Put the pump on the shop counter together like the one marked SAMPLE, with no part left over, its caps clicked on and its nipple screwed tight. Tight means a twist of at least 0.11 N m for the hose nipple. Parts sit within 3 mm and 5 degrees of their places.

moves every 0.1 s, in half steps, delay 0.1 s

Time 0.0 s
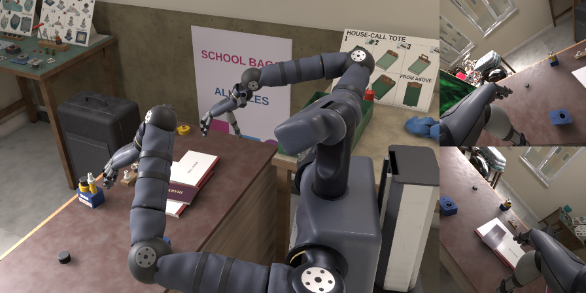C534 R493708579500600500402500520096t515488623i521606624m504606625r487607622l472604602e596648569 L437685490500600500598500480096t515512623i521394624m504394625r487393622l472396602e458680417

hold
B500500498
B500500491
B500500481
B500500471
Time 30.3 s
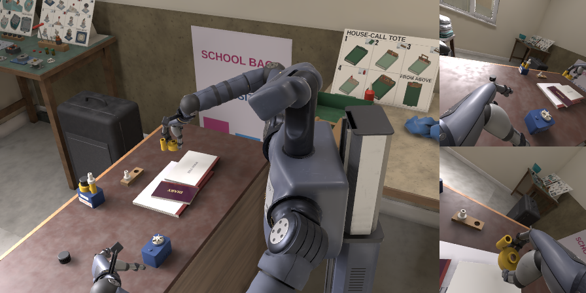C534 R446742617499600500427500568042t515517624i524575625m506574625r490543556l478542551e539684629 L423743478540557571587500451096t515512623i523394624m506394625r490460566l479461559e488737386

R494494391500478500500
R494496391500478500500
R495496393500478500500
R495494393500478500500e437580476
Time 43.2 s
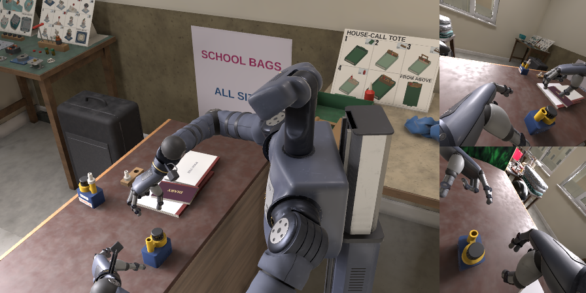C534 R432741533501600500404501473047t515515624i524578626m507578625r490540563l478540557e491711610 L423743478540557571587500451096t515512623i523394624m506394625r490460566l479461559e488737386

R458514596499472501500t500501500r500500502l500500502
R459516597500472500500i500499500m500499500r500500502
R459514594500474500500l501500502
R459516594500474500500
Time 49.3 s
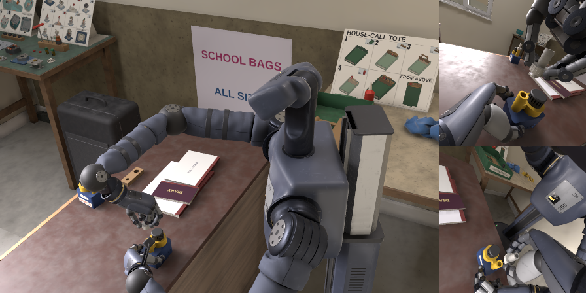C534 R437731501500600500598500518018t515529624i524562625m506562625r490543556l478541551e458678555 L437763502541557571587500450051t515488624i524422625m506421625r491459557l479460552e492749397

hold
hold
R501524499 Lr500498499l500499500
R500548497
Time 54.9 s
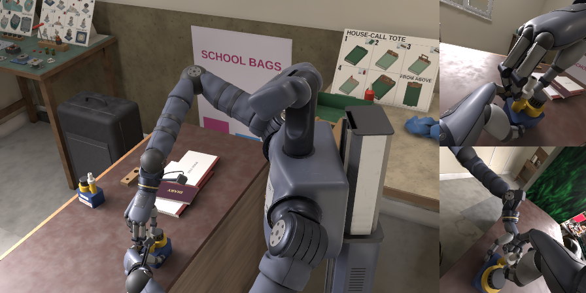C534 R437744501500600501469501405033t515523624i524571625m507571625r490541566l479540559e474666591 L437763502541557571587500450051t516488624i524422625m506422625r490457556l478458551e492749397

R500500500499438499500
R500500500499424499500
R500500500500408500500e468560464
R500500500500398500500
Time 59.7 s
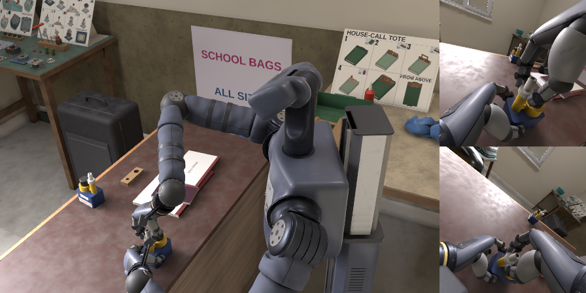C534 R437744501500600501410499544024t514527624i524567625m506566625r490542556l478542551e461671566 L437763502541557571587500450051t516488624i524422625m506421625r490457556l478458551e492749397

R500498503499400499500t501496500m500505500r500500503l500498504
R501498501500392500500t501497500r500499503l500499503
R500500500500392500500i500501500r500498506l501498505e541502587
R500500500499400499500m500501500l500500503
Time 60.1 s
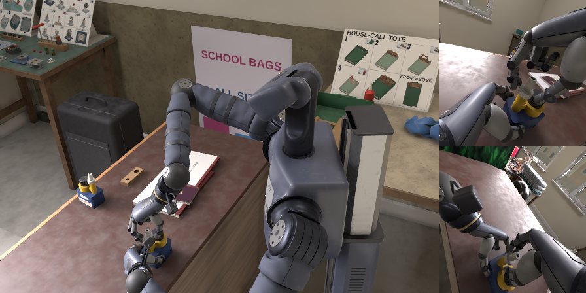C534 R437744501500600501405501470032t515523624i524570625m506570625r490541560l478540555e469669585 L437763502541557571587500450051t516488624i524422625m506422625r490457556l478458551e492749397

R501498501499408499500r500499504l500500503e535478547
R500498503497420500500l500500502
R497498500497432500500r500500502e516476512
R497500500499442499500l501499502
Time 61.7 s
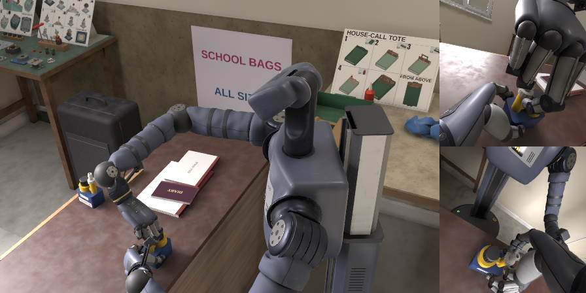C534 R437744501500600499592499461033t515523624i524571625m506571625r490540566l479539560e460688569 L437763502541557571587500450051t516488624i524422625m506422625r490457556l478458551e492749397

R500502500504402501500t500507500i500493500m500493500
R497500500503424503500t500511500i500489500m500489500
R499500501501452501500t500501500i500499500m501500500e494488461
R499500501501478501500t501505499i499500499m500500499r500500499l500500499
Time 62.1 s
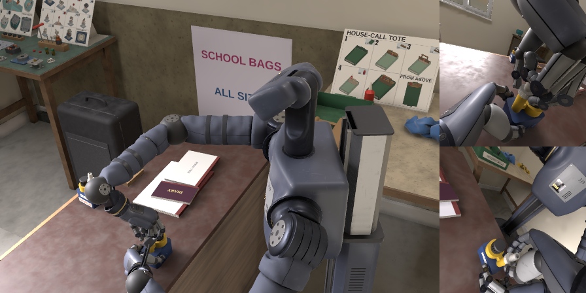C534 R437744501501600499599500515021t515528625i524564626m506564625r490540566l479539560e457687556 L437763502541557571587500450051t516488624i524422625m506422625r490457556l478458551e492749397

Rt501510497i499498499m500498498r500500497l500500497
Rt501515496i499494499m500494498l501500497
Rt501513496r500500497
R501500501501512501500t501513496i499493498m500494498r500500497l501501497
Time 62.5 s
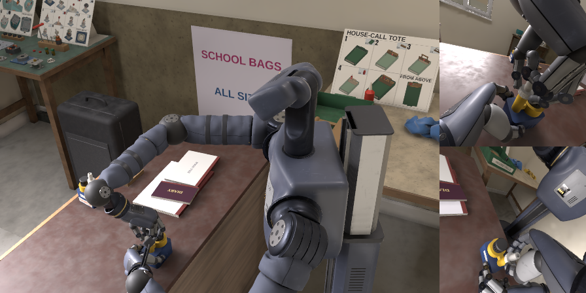C534 R437744501500600500598500518019t515531624i523564625m506564624r490540563l479539557e457687555 L437763502541557571587500450051t516488624i524422625m506422625r490457556l478458551e492749397

R501500501501538501500t501513496r500500497
R501500501500566500500r500500497l500500498
R501500501500588500500t502514496r500500497l500500498e513508573
R501500501500602500500l500500498e520502589 Lt500483498m500509498
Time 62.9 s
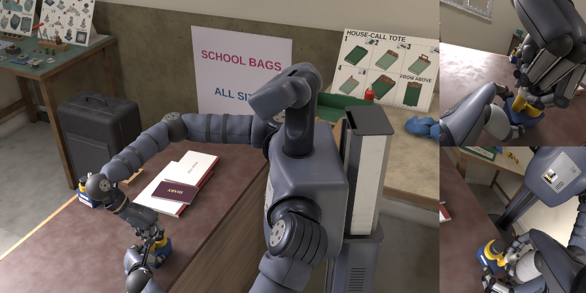C534 R437744501500600501597501475018t515530624i523564625m506564624r491540559l479540554e459688564 L437763502541557571587500450051t516488624i524422625m506422625r490457556l478458551e492749397

R501500501499606501500
R500500500499608501500r499501498l500501499e537492597
R500500500497608500500
R500500500499608501500e544474584
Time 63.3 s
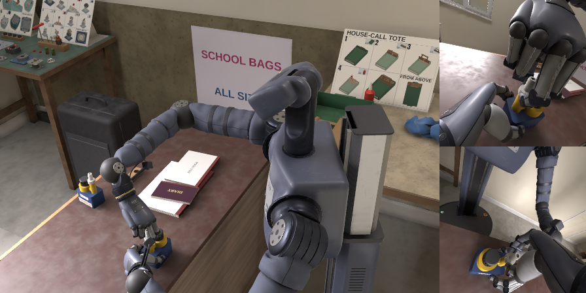C534 R437744501500600501551501414018t515530624i523564625m506564624r490540557l479541552e466687583 L437763502541557571587500450051t515488624i524422625m506422625r490457556l478458551e492748397

R501500501499604501500r500502499l500501499e542456568
R500500500499596501500e533432540
R500500500499580501500
R500500500499564501500e517430503
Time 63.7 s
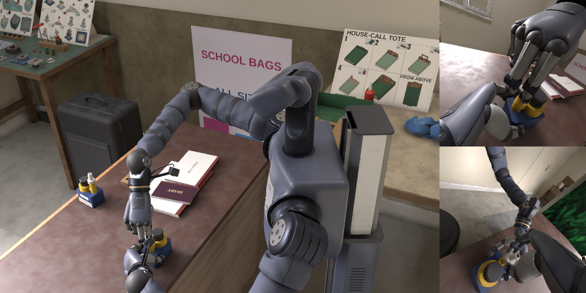C534 R437744501499600501485501401018t515531624i523564625m506564624r490542556l478542551e473675593 L437763502541557571587500450051t515488624i524422625m506422625r490457556l478458551e492749397

R500500500500558500500
R501500501500558500500e507444484
R503502500499558499500e503488497
R500502500499556499500e497522509
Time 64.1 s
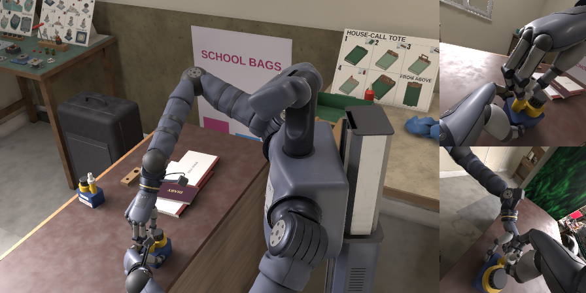C534 R437744501500600500446500416018t515531624i523564625m506564624r490542556l478542551e474665591 L437763502541557571587500450051t515488624i524422625m506422625r490457556l478458551e492749397

R499500501500558500500
R500500500501570501500
R499500499501584501500
R499500499500596500500
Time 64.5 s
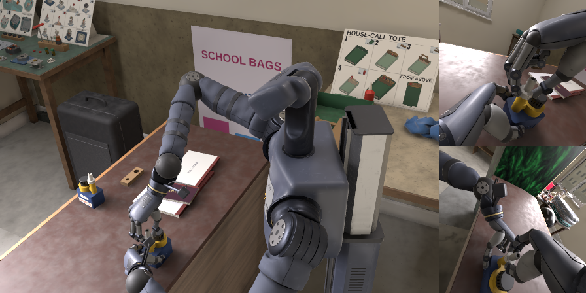C534 R437744501500600500412500452018t515531624i523564625m506564624r490542556l478542551e471669589 L437763502541557571587500450051t515488624i524422625m506422625r490457556l478458551e492749397

R499500499500604500500e458504423
R499500499500606500500
R499500499501608501500e461502402
R500502500503598500500
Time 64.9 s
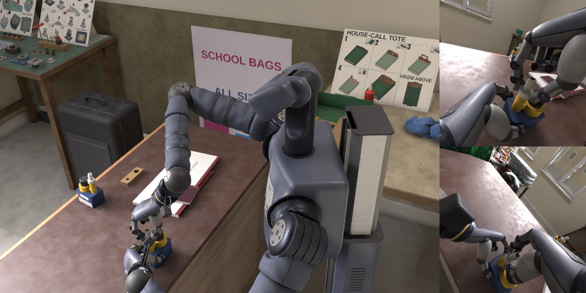C534 R437744501500600499404500526018t515531624i523564625m506564624r490542556l478542551e463671572 L437763502541557571587500450051t515488624i524422625m506422625r490457556l478458551e492749397

R500500500503578500500
R499500501501552499500t501507498i500497499m500497499
R499500501501526499500t501500500i500500501m500499500
R500500500501494499500t500499500i500502500m500502500
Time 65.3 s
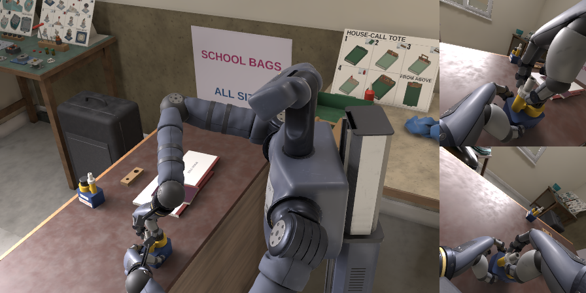C534 R437744501500600500422500562020t515529624i524564625m506564624r490542556l478542551e460673562 L437763502541557571587500450051t515488624i524422625m506422625r490457556l478458551e492749397

R500500500500460500500t500498500i500503500m500503500e509486528
R500502503500430500500t500497500i500504500m500504500 Lt502483498
R500500503499408499500t500497500m500504500e527486579
R501500501499396499500t500497500i500502500m500502500
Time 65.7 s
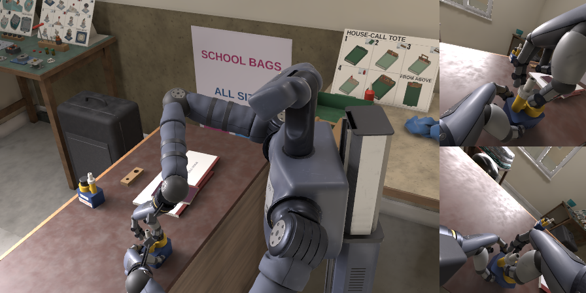C534 R437744501500600500402500522027t515526624i524568625m506568624r490542556l478542551e463671572 L437763502541557571587500450051t516488624i524422625m506422625r490457556l478458551e492749397

R503498500500392500500t500497500i500502500m500501500r500499502l500499501e541496595
R503500500500394500500m500501501r500499504l501497503
R500500500499400499500i500502500m500502501l500498505e539490566
R499500501499410499500t500499500r500499506l500499503e532472539
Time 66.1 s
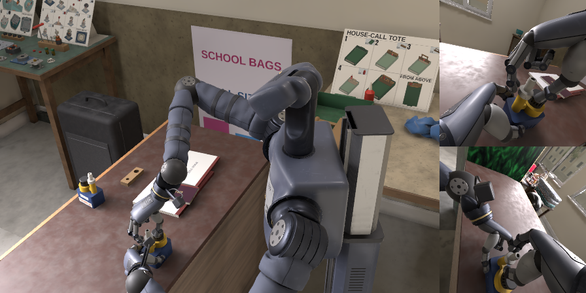C534 R437744501500600502414501449032t515523624i524570625m506570625r490541560l479539554e471669589 L437763502541557571587500450051t516488624i524422625m506422625r490457556l478458551e492749397

R500498500497424500500l500500502
R500498500497434500500r500500504l501500502
R497498500497440500500r500500502
R497498500497442500500r500500502l500500502e500538517
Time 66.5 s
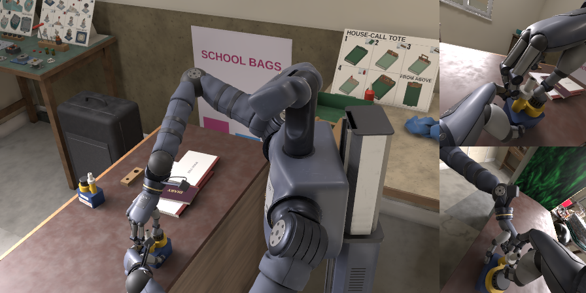C534 R437744501500600501450501413033t515523624i524571625m506571625r490540565l479539557e474666592 L437763502541557571587500450051t516488624i524422625m506422625r490457556l478458551e492749397

R499498499500440500500l500500502
R499502501500436500500
R500500500500432500500
R501500499499420499500
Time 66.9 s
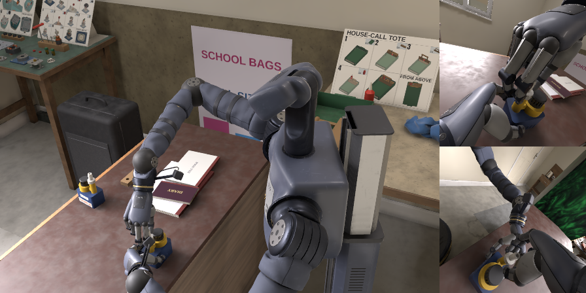C534 R437744501500600501493501400033t515523624i524571625m506571625r490540566l479539559e472678593 L437763502541557571587500450051t516488624i524422625m506422625r490457556l478458551e492749397

R501500499500408500500
R500500500500400500500e462536438
R499500499500394500500
R499500499500390500500e459512407
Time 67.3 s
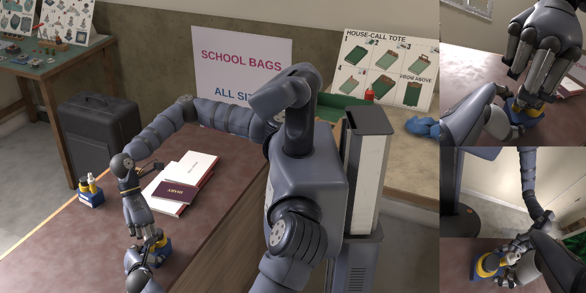C534 R437744501500600500560500420033t515523624i524571625m506571625r490540566l479539559e465688582 L437763502541557571587500450051t516488624i524422625m506422625r490457556l478458551e492749397

R500502500500390500500
R500500500501392501500e468500403
R500500500503394500500t500501500i500498500m500498500
R499500499504410501500t500510500i500490500m500489500e486490422
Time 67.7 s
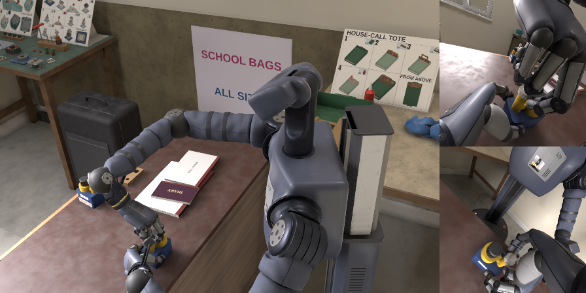C534 R437744501500600499599499486033t515523624i524571625m506571625r490540566l479539559e458689562 L437763502541557571587500450051t516488624i524422625m506422625r490457556l478458551e492749397

R499502499503434503500t500511500i500489500m500489500
R499500501503462503500t500501500i500499500m500499500
Rt500505498i499500499m500500498r500500499l500500499
Rt501512496i499497498m500496497r500500497l501500497
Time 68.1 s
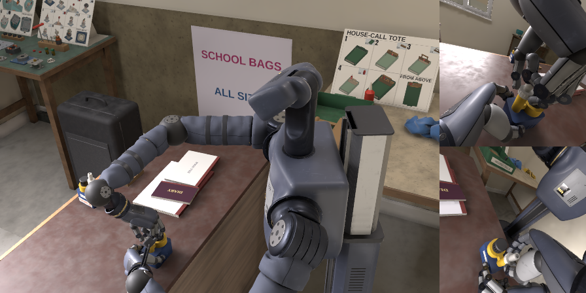C534 R437744501500600500598500518022t515528624i524565625m506565625r490540566l479539559e457688555 L437763502541557571587500450051t516488624i524422625m506422625r490457556l478458551e492749397

R500500500t501514496i499494498m500494497
R500500500500502500500r500500497l501501497
R500498500500522500500t501511497m499494498r500500497
R501498501500548500500t500508498i500496499m500495499r500500497l500500498e502502535
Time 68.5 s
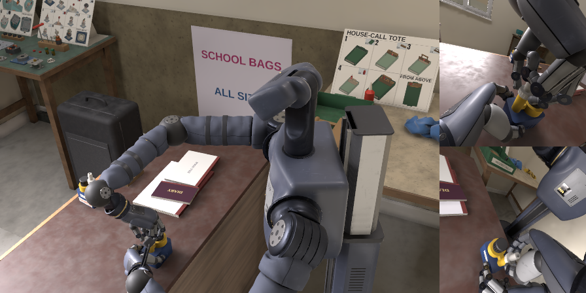C534 R437744501500600500599500512019t515530623i523564625m506564624r490540562l479540555e457688556 L437763502541557571587500450051t516488624i524422625m506422625r490457556l478458551e492749397

R501500501500576500500r500500497l500500498
R501500501500596500500t501509498r500500497l500500498e516502579
R501500501499606501500t502511497i499495499m499494498l500501498
R501500501499608501500t503512497r500501498e532494600
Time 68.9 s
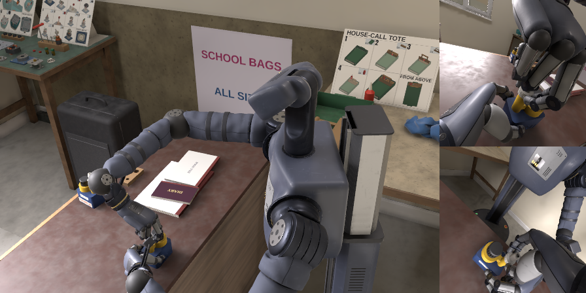C534 R437744501499600501587501450019t514530624i524564625m506564625r491540558l479540553e461688571 L437763502541557571587500450051t516488624i524422625m506422625r490457556l478458551e492749397

R501500501497608500500t503513496m499493497l500501499
R500500500499608499500t503514496i499493498m500492497l500501499e543480588
R500500500500606500500r499501499
R500500500499604501500e538448556
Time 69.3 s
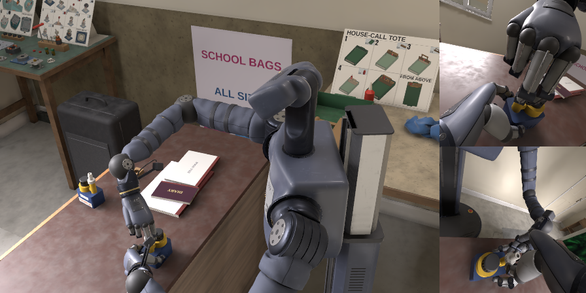C534 R437744501500600501526501404018t515530624i524563625m506563625r490541557l478541551e469684589 L437763502541557571587500450051t516488624i524422625m506422625r490457556l478458551e492749397

R501500501499590501500e532430536
R501500501499572501500m500493498r500501499
R500500500499560501500
R500500500500558500500t501509498i499496499m500496499r500501499
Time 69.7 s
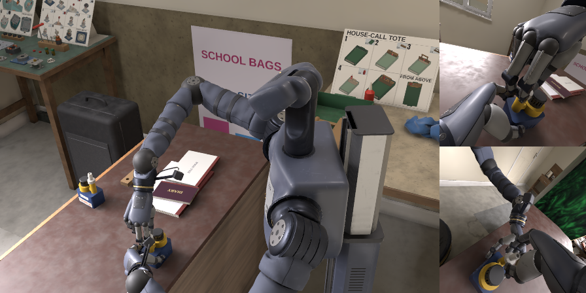C534 R437744501500600500470500404018t515530624i524563625m506563625r490542556l478541551e474671593 L437763502541557571587500450051t516488624i524422625m506422625r490457556l478458551e492749397

R503500500500558500500e505458489
R503500500500556500500e500500500
R500500500500556500500e494528506
R499502501500562500500t503511497i499494498m500493497
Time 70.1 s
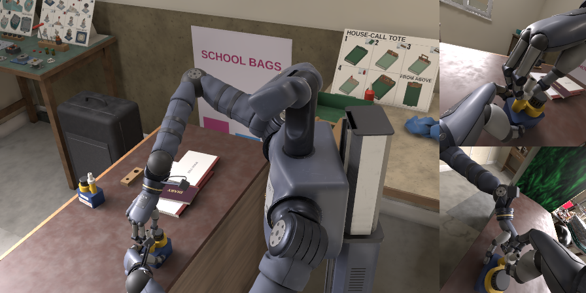C534 R437744501500600500435500424019t514530624i524563625m506564625r490543556l478541551e474668592 L437763502541557571587500450051t516488624i524422625m506422625r490457556l478458551e492749397

R500500500500576500500t503513496
R500500497500590500500t503514496i499493498m499493497e469510457
R500500497500600500500t502514496
R499500499501604501500e456502413
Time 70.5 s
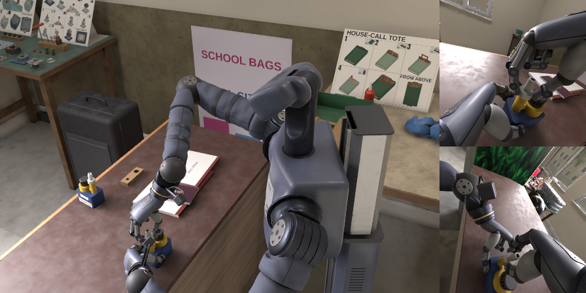C534 R437744501500600500403500476018t515530624i524563625m506563625r490543556l478541551e468671584 L437763502541557571587500450051t516488624i524422625m506422625r490457556l478458551e492749397

R499500499501606501500i498493498e459498405
R499500499501606501500
R500500500501590499500
R500500500501568499500t502511497i499495498m500495498e483508439
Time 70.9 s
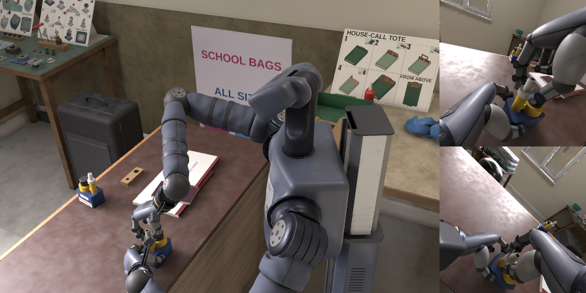C534 R437744501499600500412500547018t515530624i523563625m506563625r490543556l478541551e461673567 L437763502541557571587500450051t516488624i524422625m506422625r490457556l478458551e492749397

R501500501501540499500t501504499i500498499m500498499
Rt500499500i500501500m500501500
R500500500501480499500t500498500i500502500m500502500
R500500500500450500500t500497500i500503500m500503500
